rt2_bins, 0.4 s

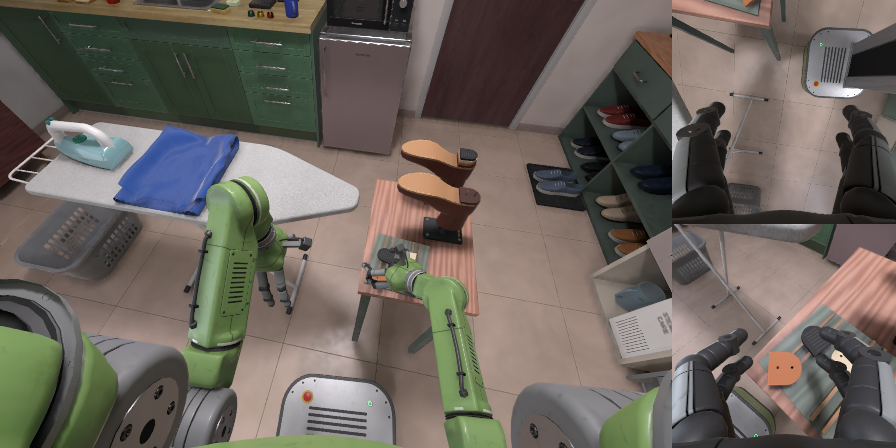R 467 -91 93, 59 42 -68, 58 -81 0, 80, tips 18 -48 146, 18 48 147, -18 47 146, -18 -47 146. L 361 151 226, 3 -13 -99, -100 -2 -3, 126, tips 18 74 147, 18 -74 147, -18 -74 147, -18 74 147. Base. Camera 102 7 814, 56 5 -83, 9 -100 0

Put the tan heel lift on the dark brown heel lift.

0 127 128 118 128 128 128 113 128 131 128 128 124 128 128 124 128 128 132 128 128 128 128 128 128 128 0 128 128 128 128 128 128 128 128 128 128 128 128 128 128 128
